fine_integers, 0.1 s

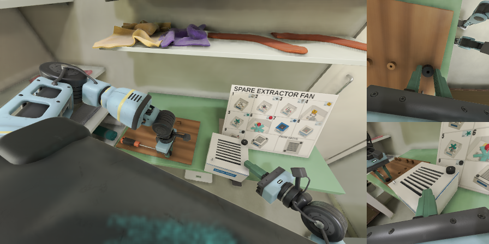R 392 -115 961, 56 75 -36, 80 -60 0, 0. L 347 214 885, -1 0 -100, -100 -9 1, 27. Base. Camera 113 32 1419, 61 27 -74, 41 -91 0
39180,-11522,96139,-20003,-10047,-13746,0,34712,21358,88533,23145,-21115,-164,2690,0,0,0

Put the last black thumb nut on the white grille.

39179,-11535,95664,-20128,-10090,-13578,0,34759,21358,88527,23140,-21119,-169,0,21,0,0
